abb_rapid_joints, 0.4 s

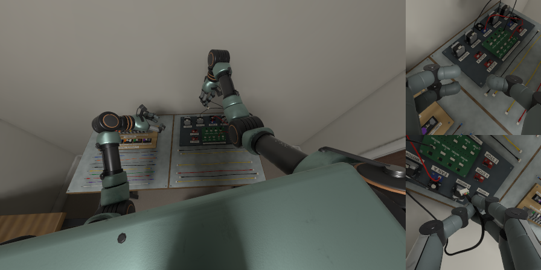R joints 47 -5 62 9 -109 -108, 630 -147 267, -2 21 -98, -41 89 20, 0, tips 0 -5 147, 12 6 148, -12 2 148. L joints 12 3 105 43 -88 40, 551 103 268, 37 -64 -67, -87 -50 0, 30, tips 0 24 130, 12 -23 131, -12 -23 130. Torso joints 889. Base. Camera 120 -14 812, 50 -11 -86, -22 -98 0
T_ROB_R: MoveAbsJ [47.1,-4.8,62.4,9.3,-109.5,-108.0], vmax, fine, tool0;
T_ROB_R: g_MoveTo 0.0;
T_ROB_R: Set_thumb [0.0,-5.2,146.7];
T_ROB_R: Set_index [11.5,5.9,147.8];
T_ROB_R: Set_middle [-11.5,2.1,147.6];
T_ROB_L: MoveAbsJ [12.0,3.2,105.1,43.1,-87.7,40.1], vmax, fine, tool0;
T_ROB_L: g_MoveTo 29.8;
T_ROB_L: Set_thumb [0.0,24.0,129.8];
T_ROB_L: Set_index [11.5,-22.8,130.7];
T_ROB_L: Set_middle [-11.5,-22.9,130.4];
Set_torso [888.6];
Set_base [0.0,0.0,0.0];

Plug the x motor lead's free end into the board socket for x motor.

T_ROB_R: MoveAbsJ [43.3,-4.1,67.7,11.1,-108.1,-103.6], vmax, fine, tool0;
T_ROB_R: g_MoveTo 0.3;
T_ROB_R: Set_thumb [0.0,2.0,143.4];
T_ROB_R: Set_index [11.5,-0.2,145.3];
T_ROB_R: Set_middle [-11.5,-2.9,146.0];
T_ROB_L: MoveAbsJ [11.9,3.1,105.2,43.0,-87.7,40.1], vmax, fine, tool0;
T_ROB_L: Set_thumb [0.0,23.8,130.3];
T_ROB_L: Set_index [11.5,-22.8,131.1];
T_ROB_L: Set_middle [-11.5,-23.3,130.5];
Set_base [0.0,-0.2,0.0];
